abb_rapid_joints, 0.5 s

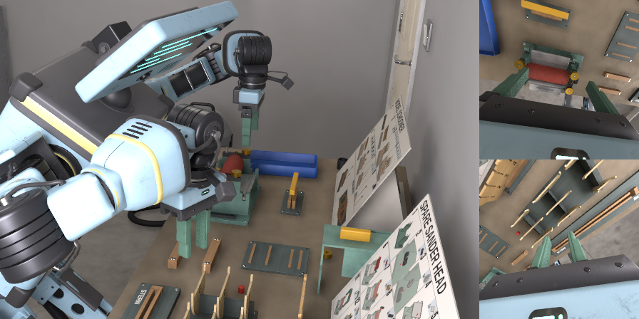R joints 156 64 -95 126 116 -101 91, 382 -284 207, 0 0 -100, -47 -88 0, 32. L joints 142 63 -78 125 -66 108 -113, 385 280 211, 0 0 -100, 0 -100 0, 110. Torso joints 318. Base. Camera 603 -1197 752, -15 91 -38, 98 18 4
T_ROB_R: MoveAbsJ [155.9,64.2,-95.2,125.7,115.9,-101.2,91.3], vmax, fine, tool0;
T_ROB_R: g_MoveTo 32.1;
T_ROB_L: MoveAbsJ [141.5,63.0,-78.2,124.7,-66.0,107.7,-113.5], vmax, fine, tool0;
T_ROB_L: g_MoveTo 110.0;
Set_torso [317.9];
Set_base [0.0,0.0,0.0];

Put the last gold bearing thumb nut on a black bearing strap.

T_ROB_R: MoveAbsJ [155.9,64.2,-95.2,125.8,116.0,-101.2,91.4], vmax, fine, tool0;
T_ROB_L: MoveAbsJ [141.5,63.0,-78.1,124.7,-66.0,107.7,-113.5], vmax, fine, tool0;
Set_base [3.9,-15.3,0.0];
